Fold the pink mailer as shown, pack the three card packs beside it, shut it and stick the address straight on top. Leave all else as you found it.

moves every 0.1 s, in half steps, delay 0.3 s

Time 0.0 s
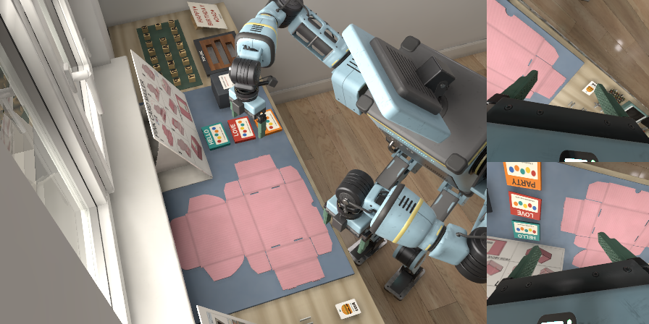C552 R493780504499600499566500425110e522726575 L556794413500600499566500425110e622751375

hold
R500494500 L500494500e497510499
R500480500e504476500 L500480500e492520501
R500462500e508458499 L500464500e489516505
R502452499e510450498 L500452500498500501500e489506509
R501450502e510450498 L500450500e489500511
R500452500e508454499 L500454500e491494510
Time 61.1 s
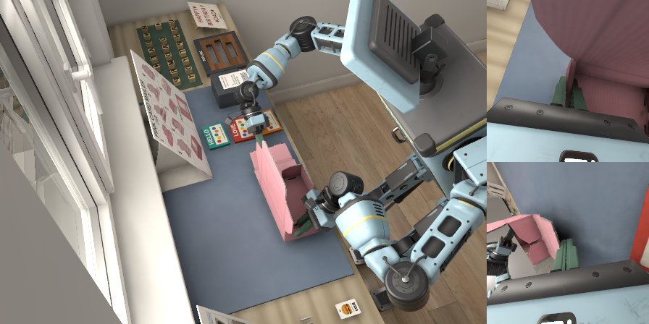C552 R504824510524561425481579558007e545774604 L525816429439577481470500595009e584773367

R517492452482500494500 L500508504
R518486445479500496500 L501502502
R524476434467498499500
R524472434477500507500
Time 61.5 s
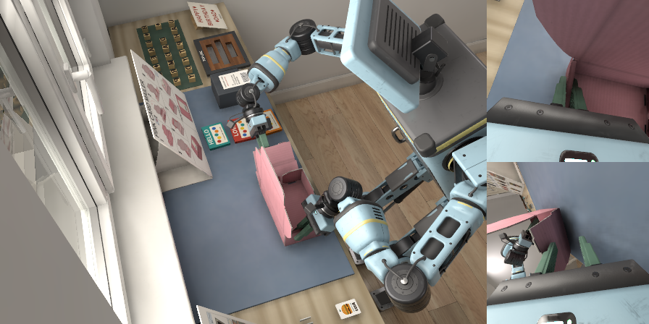C552 R507819502526549417485587547050e544777602 L525822429439577481470500595009e585776367

R522478443508502518500
R520484453529502529504
R518492460536506535500e462440487
R515498468534508536500e463440483
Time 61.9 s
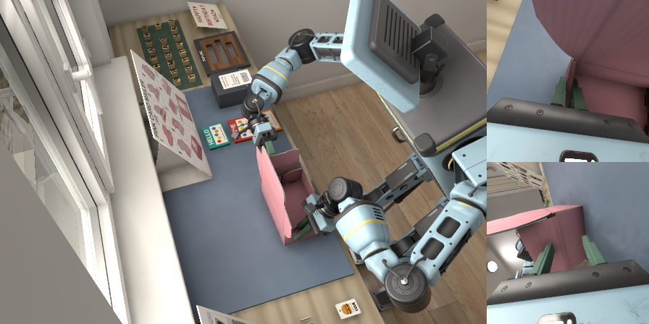C552 R511814489527534410485594530054e544783598 L525822430439577482471500596009e585776367

R513502473532508535500e467454477
R508508482532510535500e470462474
R503510492533514538497e473470470
R499512498536518539493e471480460
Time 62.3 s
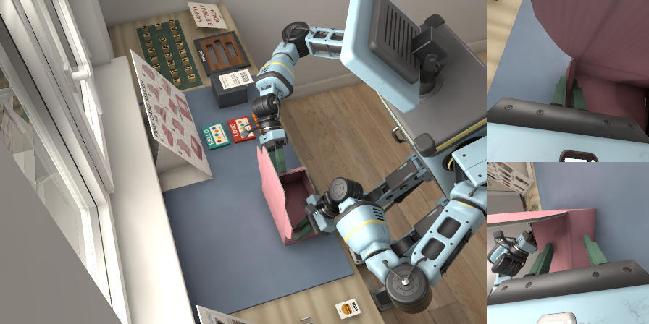C552 R515812480512558420465578552058e536772595 L525822429439577482471500596009e585776367

R496514500539522538500
R491518499541524537496
R485522500538526534500
R480526498535526533496
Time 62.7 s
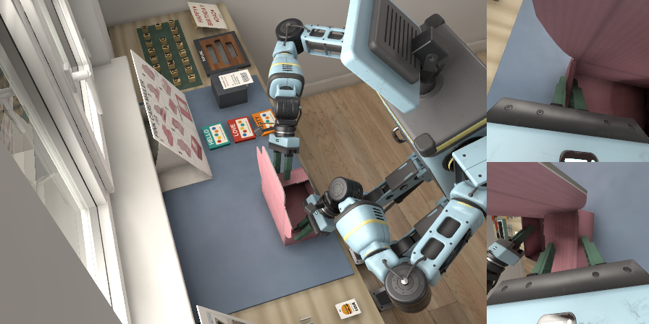C552 R517813477486576436453552572051e530766589 L525822429439577481471500596009e585776367

R475528497533528534500
R474528495529526529494e480510409
R476524499523522525500
R479518502516514517500
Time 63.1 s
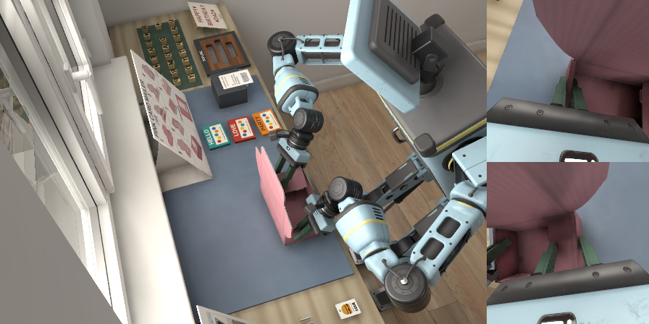C552 R514817477456582464459518590044e523767572 L525822430439577481470500595009e585777367

R487512510509508507500
R491506515504504500476
R493504520499498498500
R496502512497496497490
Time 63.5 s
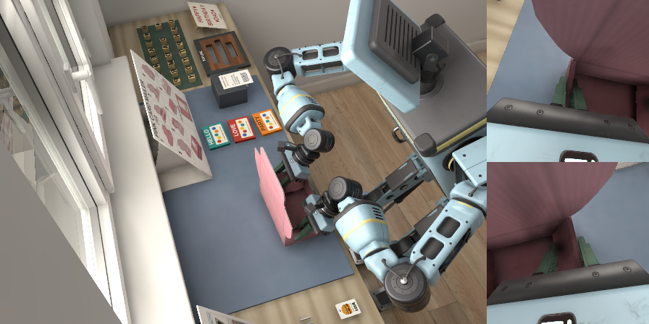C552 R510821476437576486473496596038e520769556 L525822429439577480469500595009e585777368

R494504511501500497490
R494504507504502498490
R496506506506504500491 L501502497
R496508506508504499492
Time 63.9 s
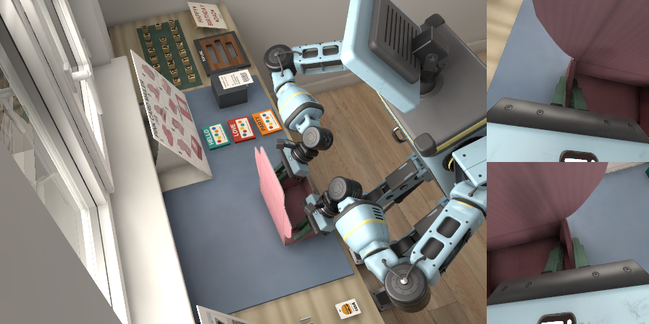C552 R509820478437576483472498596020e520769560 L525822430439577481470500595009e585777367

R496506506508504499492
R496506506508504499492
hold
hold
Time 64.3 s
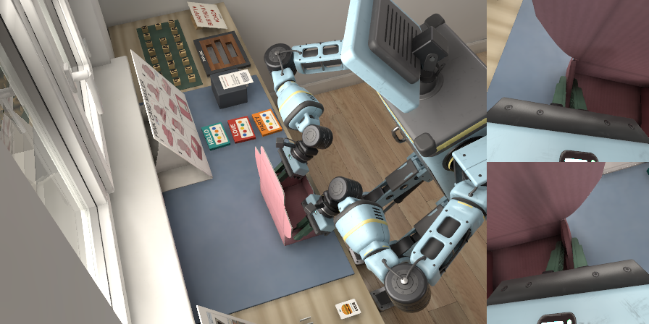C552 R509820479437576482471499596017e521769561 L525822430439577481470499595009e585777367

hold
hold
R496504506
R494500507
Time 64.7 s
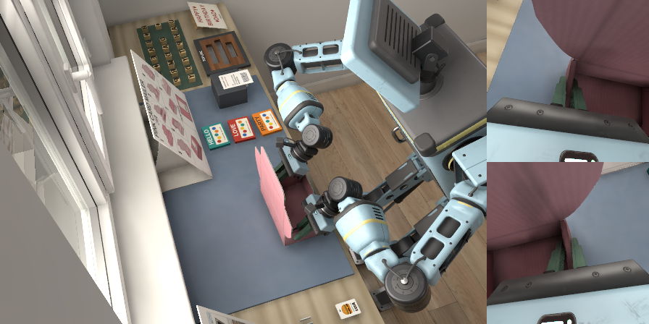C552 R509820479437576482471499596015e521769562 L525822430439577481470499595009e585777367

hold
hold
hold
R495504504506504500495
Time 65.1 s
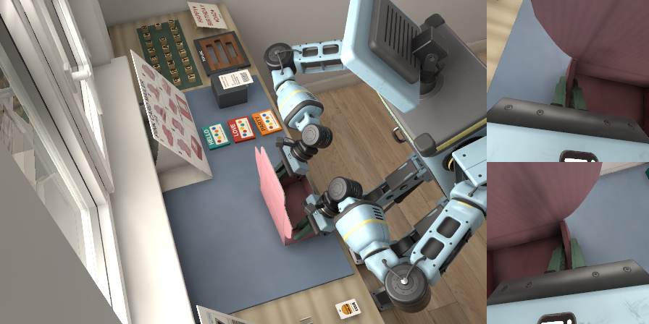C552 R509820479437576482471499596012e520769561 L525822430439577481470499595009e585777367

hold
R496512502502502499500
R497526503497498497500
R497538503497498497500
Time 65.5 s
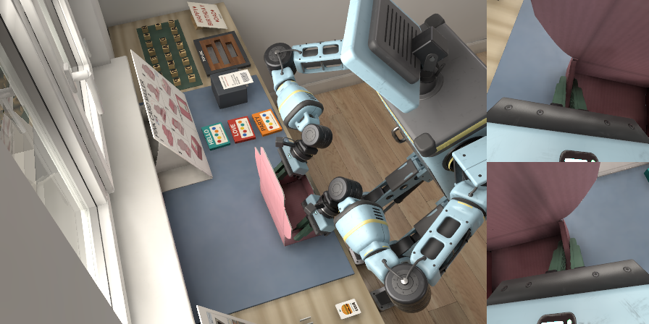C552 R509820479437576483471498596010e520769561 L525822429439577481470500595009e585777367

R500554504
R500558504
R500548504
R497538503502500499510e502512499
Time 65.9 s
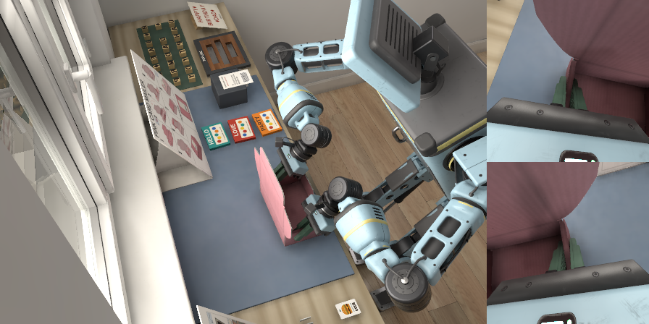C552 R509822479437575479469501595010e521770564 L525822429439577480469500595009e585777367

R497536503500500500503e502510499
hold
hold
R493526505499502509500
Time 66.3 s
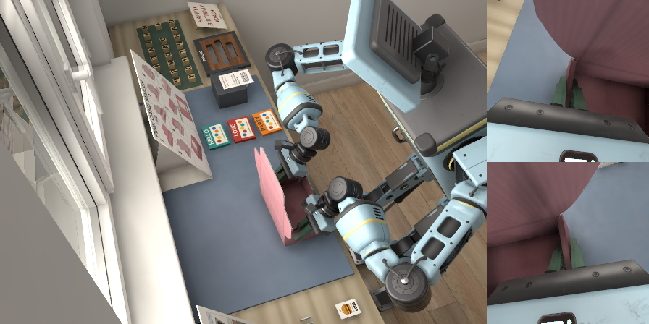C552 R509825479440578480469500595019e521771563 L525822429439577480469500595009e585777367

hold
R493526503
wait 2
R493498503498502512519 L498502501500502500523
R493472505 L501496502
R504448505 L509472505e495482498
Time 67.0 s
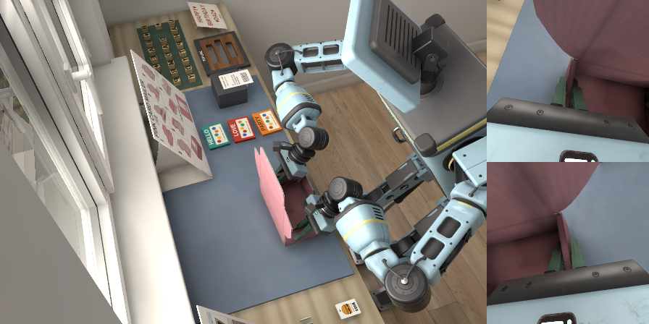C552 R509825479443579480469501595013e521770563 L525822429439577480469500595009e585777367

R519438509 L521446504e493470494
R522428517 L526428500e496464491
R518426527502496499540 L525424492501504502524e508462482
R505452548506474498540 L507440475506524508500e554462447
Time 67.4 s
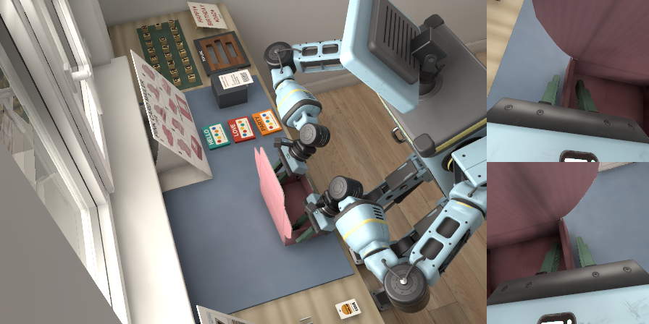C552 R510820480440577481469500595032e521768564 L526820430439577481470500595032e584775367

R495486571511452495540 L491460458509546516500
R493504583512442493532 L483468453511556521500
R494506585514440492500 L483470453511558521500
R494504580512442493500 L485468454511554521500
